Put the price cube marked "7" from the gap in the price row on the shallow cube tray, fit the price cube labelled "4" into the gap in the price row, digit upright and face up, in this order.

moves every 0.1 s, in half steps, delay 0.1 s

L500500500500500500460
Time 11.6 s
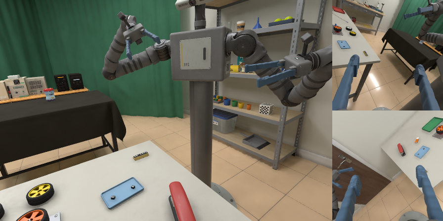C517 R481487441535551422410541487124e412515527 L580518410403520515510474596124e661556464

L476510499501498496460
L436526498500494488460
L402538497498490482500
L386546495497486479460
L384548495497486479460e468514464
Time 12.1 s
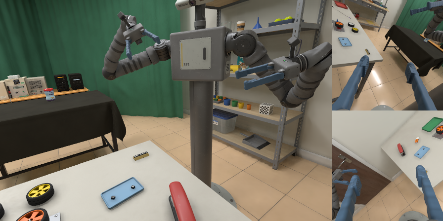C517 R481487441535551422410541487124e412515527 L569522410404527512505473596080e659557462

L384548495499484478460e466512453
L384548495499484478463e463508443
L384550495497484475500e462502435
L386552495497484475500e453500425
L386554495497484473500e442500420
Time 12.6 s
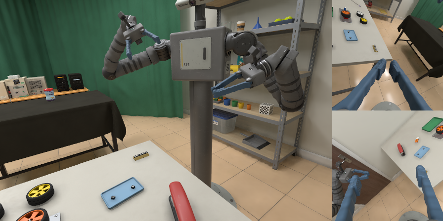C517 R481487441535551422410541487124e412515527 L544533409410543502490475596008e652559452

L388554496497482473500e428500416
L388556496497482473500e414498414
L388558496498482471500e400496415
L388558496498482469500e397482406
L396556497498482471500e411454394
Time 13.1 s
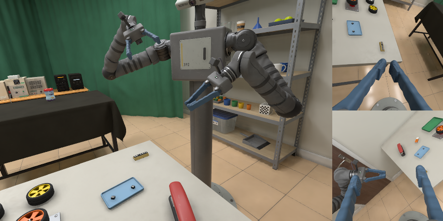C517 R481487441535551422410541487124e412515527 L519546408421560491474480594008e636558433

L407550498497484473500e436410371
L420548498497484475500e450370358
L428550497497484473500e439346359
L432552495499484474500e416350382
L434554494500484472500e394370412
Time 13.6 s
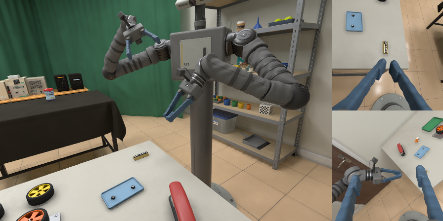C517 R481487441535551422410541487124e412515527 L499557408436574481459488591008e620539407

L432558493498482469500e368396441
L430562493498480466500e355422467
L448546495497484473500e387452487
hold
hold
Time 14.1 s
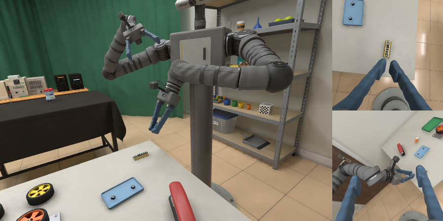C517 R480487441535551422410541487124e412515527 L486569406456586473446500584008e594518394

hold
hold
L472526482e480490499
L444552463e458478499
L426570450e441472503
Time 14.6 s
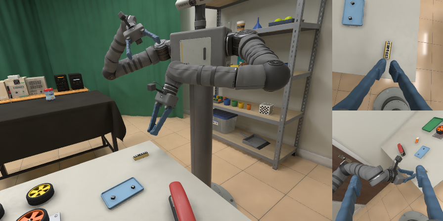C517 R481487441535551422410541487124e412515527 L484571405457586472446500584008e591517394

L427568452e442490509
L444560465
L463550477
L481532488
hold
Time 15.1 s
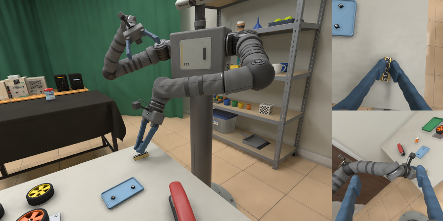C517 R481487441535551422410541487124e412515527 L471584396458586472446500584008e580516396

hold
hold
L500502500
L500506500
L500508500
L500510502
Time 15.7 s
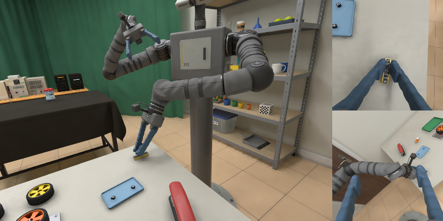C517 R481487441535551422410542487124e412515527 L471586396457586472446500584008e579517396

L502512500
L502514500
L504518501
L504522501
L504522501502500498500
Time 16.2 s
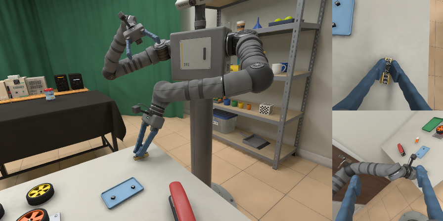C517 R481487441535551422410541487124e412515527 L471587396457586472446500584009e579518397

hold
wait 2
L502518500500500498496
L500518500
L498516500
hold
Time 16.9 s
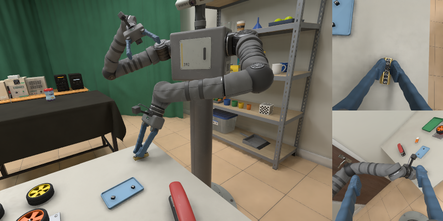C517 R481487441535551422410541487124e412515527 L471587396457586473447500584010e579519397

L500514500
L500512500
L500510500
L500506500
L500502500
L502500500
L502498502
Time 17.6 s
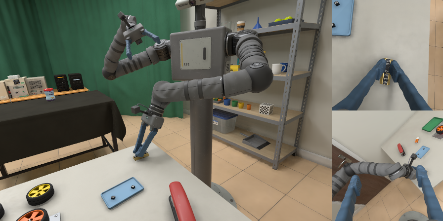C517 R481487441535551422410541487124e412515527 L470587396457586473446500584008e579518397

L502496502
L502492502
L502490500
L502484500
L502482500
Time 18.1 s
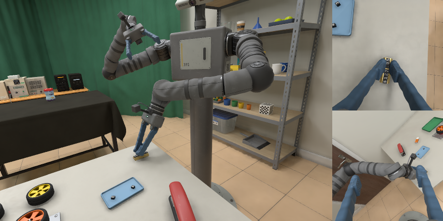C517 R481487441535551422410542487124e412515527 L471586396457586473446500584008e579518396

L500484500
hold
hold
hold
L495488473500494500500
L491480444500490500500
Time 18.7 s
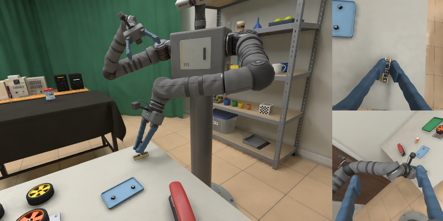C517 R481487441535551422410542487124e412515527 L471583396457586473446500584008e580516396

L485478411500484500500
L484488393500482500500
L483496383500480500500
L481502379500480500500
L481504379500480500500
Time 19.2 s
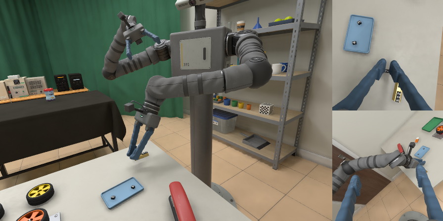C517 R481487441535551422410541487124e412515527 L468580378461586469437500578008e577514396

L481504379500480502500
L482510387498480502500
L483518399498482502500
L487526426498486500500
L494532453
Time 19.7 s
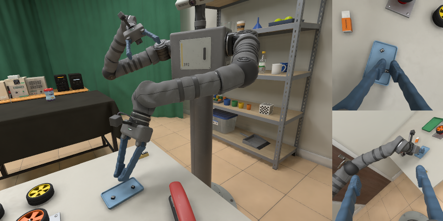C517 R481487441535551422410541487124e412515527 L464582353465587464427499568008e566513400

L497530477
L499524490
L498514498
hold
hold
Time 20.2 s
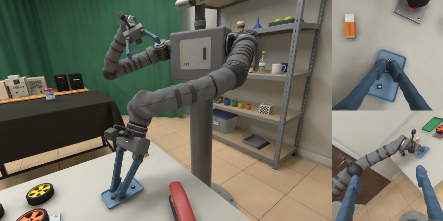C517 R481487441535551422410541487124e412515527 L464587347467587462425500566008e561515403

hold
L500500500500498500505
hold
L500498500
hold
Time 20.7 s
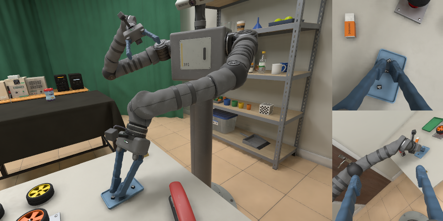C517 R481487441535551422410542487124e412515527 L464588347467586462424500565012e561516403

hold
hold
L500498500
L502488502502498498500
L509480505507494495500
L524480515513486490500
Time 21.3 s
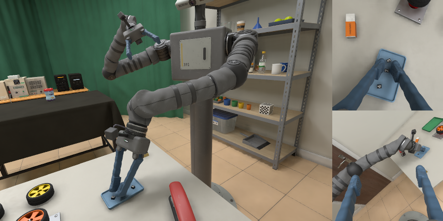C517 R481487441535551422410542487124e412515527 L464587347468587462424500565013e561515403

L541488523520478484500
L545504526524474483500
L539512523524476483500
L524514515518484488500
L513508508
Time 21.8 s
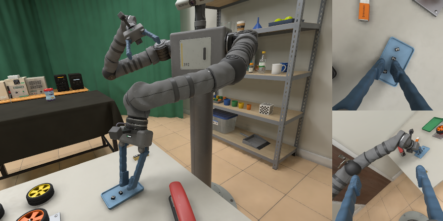C517 R481487441535551422410542487124e412515527 L471586352482594472414499552013e559511402

hold
hold
hold
L500504500500498500500
L500508500
L500512500498498500500
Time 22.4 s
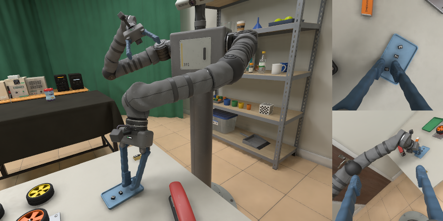C517 R481487441535551422410541487124e412515527 L473587352484595474413499550013e558510403

L500512498
hold
L500504498
hold
L500502500
hold
L500502500500500500493
L500502500500500500493
L500504500500500500493
hold
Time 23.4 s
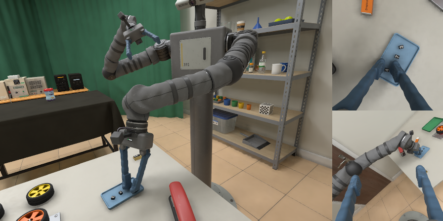C517 R481487441535551422410542487124e412515527 L472588352485595473413500549013e557511404

hold
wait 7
L500496500
L500490502
L499474508500506500500
L499464520500512500500
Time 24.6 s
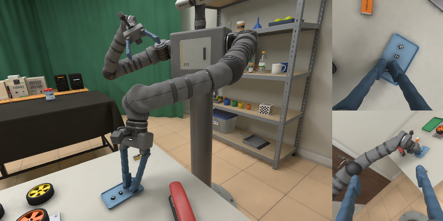C517 R481487441535551422410542487124e412515527 L472588352485595473413500549008e558511403

L497466552500520500500
L497476584500528498500
L496486610502534498500
L499494621502536498500
L498500625502538500500
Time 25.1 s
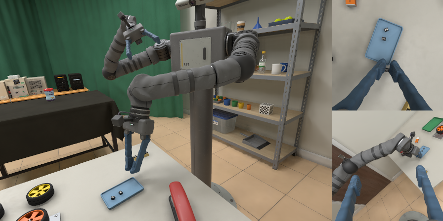C517 R481487441535551422410542487124e412515527 L472582367480595476423501564008e565509399

L498502625502538500500
L499504617502536500500
L496506606502530498500
L498514576502522498500
L498522548
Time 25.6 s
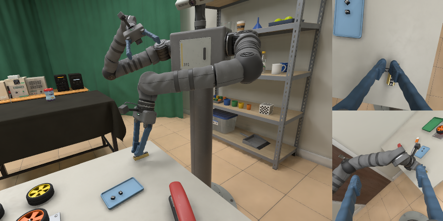C517 R481487441535551422410542487124e412515527 L471582392475595481442501582008e570509397

L499520520502506500500
L501514508
L500506502
hold
hold
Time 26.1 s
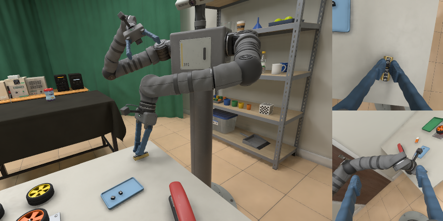C517 R481487441535551422410542487124e412515527 L471585396474595483446500584008e570511397

hold
L500502500500502500500
hold
L502504500500502500500
L502504500500502500500
L502506500
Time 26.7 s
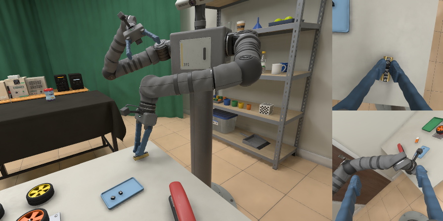C517 R481487441535551422410542487124e412515527 L471586396474595484447500585008e570512397

L500506500
L500506500
L500506500
hold
L500504500
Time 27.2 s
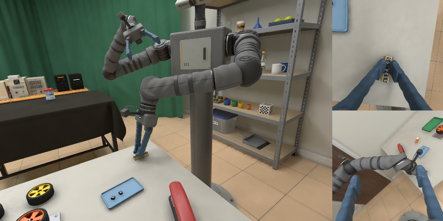C517 R481487441535551422410542487124e412515527 L471587396474595484447500585008e570512398

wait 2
L500500500
L500498500
L500496500
hold
L500500500
L500504500
L500506500
L498506500
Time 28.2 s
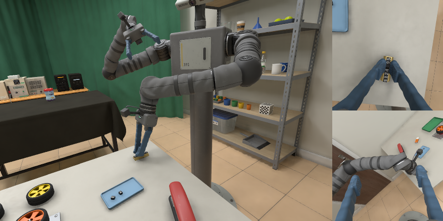C517 R481487441535551422410542487124e412515527 L471587396474595484447500585008e570512398

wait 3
L502504502
hold
L502504502500500500516
hold
L502502502
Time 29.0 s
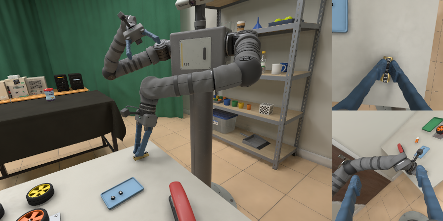C517 R481487441535551422410541487124e412515527 L471587396473595483447500585006e570512398

L502500502
L500494500
L500486498
L500482498
L500486500
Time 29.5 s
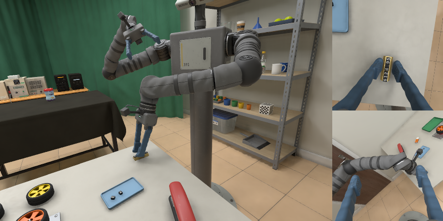C517 R481487441535551422410542487124e412515527 L471586396474595484447500585022e570512397

hold
hold
hold
hold
L504474502498500504518
L507446505495500509500
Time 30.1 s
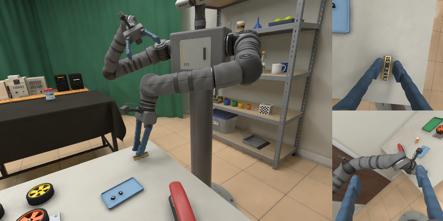C517 R481487441535551422410542487124e412515527 L471584396474595484447500585022e570511397

L519416510490500515500
L528406518490500517500e552468474
L539404523490500517500
L543412526490500515500
L532442520
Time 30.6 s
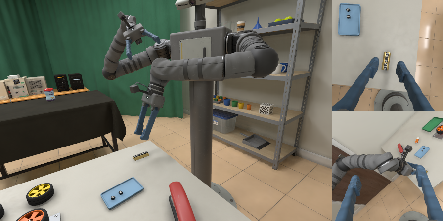C517 R481487441535551422410542486124e412515527 L476566400463590477447500585040e579505393

L517472512497500506500
L504494502
hold
hold
hold
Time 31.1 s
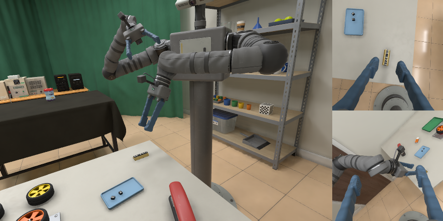C517 R481487441535551422410542487124e412515527 L479561402460588475447500585040e584502391

hold
hold
hold
hold
hold
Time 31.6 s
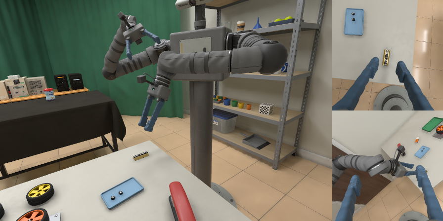C517 R481487441535551422410542487124e412515527 L479561402460588475447500585040e584502391

hold
